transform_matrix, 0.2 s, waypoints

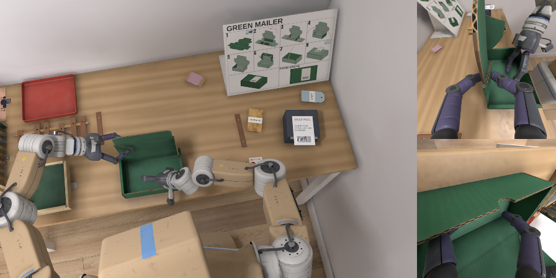R 405 47 36, 35 50 -80, 1 84 53, 55, tips 0 -35 145, 0 37 147. L 491 114 163, 1 -83 -55, -100 1 -3, 7, tips 0 15 144, 0 -9 144. Base. Camera 9 -77 1438, 34 -7 -94, -18 -98 0
right matrix: -0.938 0.015 0.347 0.405 0.197 0.845 0.497 0.047 -0.286 0.535 -0.795 0.036; gripper: 0.055; thumb: 0.000 -0.035 0.145; index: 0.000 0.037 0.147
left matrix: -0.029 -1.000 0.006 0.491 -0.555 0.011 -0.832 0.114 0.832 -0.028 -0.555 0.163; gripper: 0.007; thumb: 0.000 0.015 0.144; index: 0.000 -0.009 0.144
base: 0.000 0.000 0.000

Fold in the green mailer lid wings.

right matrix: -0.939 0.018 0.344 0.404 0.197 0.847 0.493 0.043 -0.282 0.531 -0.799 0.028; gripper: 0.077; thumb: 0.000 -0.056 0.146; index: 0.000 0.036 0.147
left matrix: -0.029 -1.000 0.006 0.491 -0.555 0.012 -0.831 0.115 0.831 -0.027 -0.555 0.163; gripper: 0.000; thumb: 0.000 0.005 0.141; index: 0.000 0.004 0.138
